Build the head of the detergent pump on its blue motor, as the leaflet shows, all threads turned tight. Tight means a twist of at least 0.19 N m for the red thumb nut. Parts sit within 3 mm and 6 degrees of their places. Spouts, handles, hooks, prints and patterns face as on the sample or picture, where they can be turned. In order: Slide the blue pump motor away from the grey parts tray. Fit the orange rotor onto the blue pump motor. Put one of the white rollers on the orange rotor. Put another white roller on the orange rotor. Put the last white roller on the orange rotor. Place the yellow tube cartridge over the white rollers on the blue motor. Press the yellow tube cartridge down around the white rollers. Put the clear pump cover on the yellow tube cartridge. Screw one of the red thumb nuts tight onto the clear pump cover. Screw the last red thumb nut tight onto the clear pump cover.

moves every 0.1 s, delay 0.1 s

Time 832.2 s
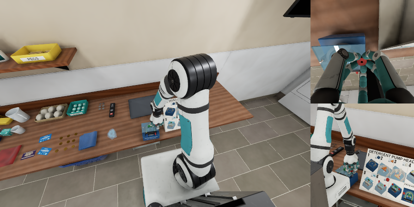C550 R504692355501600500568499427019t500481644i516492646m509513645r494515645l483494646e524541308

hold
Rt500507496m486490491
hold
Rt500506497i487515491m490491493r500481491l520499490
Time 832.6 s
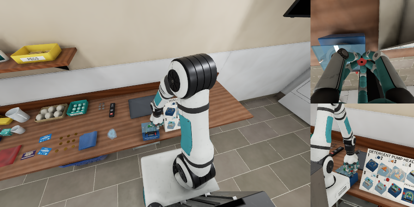C550 R504692355501600500569499427018t500480644i516492646m508513645r493514645l483494646e524541308

Rt500503499i494505497m495497497r501493497l509499496
Rt500500501i500499500m500501500r500501500l500501500
Rt500499500i501500500l499500500
Rm500500499r499500500
Rt500499499i501501499m500500499r498500499l500498499
Rt500498499i502501499m501501499l499498499
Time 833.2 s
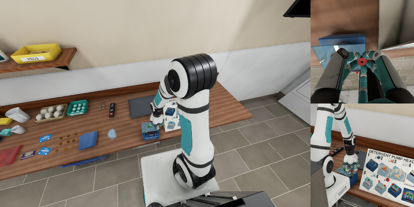C550 R504692355501600500568499427022t500479645i517491647m510515646r493517646l481494646e525541308

Rt500498500m501502500r498500500
Ri502501500m500501500
R500498500500501500500t500501500i501500500
R499497500501502501500r500501500l499500500
R499490500501501501500t500501500i502499500m502502500r498502500l497500500
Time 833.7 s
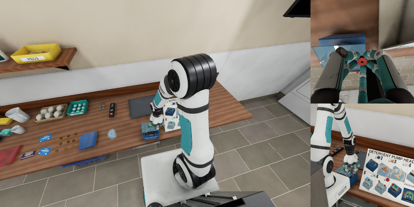C550 R504692355501600500567499426025t500477644i520492646m510517646r491517646l480492645e524541308

R499481502500498500500l498500501
R493479515500490500500t500500501
R484483533500482500500t500499502i503500501m502502501r497502501l498500501
R477490545500479500500t500498502m502502501r496502501
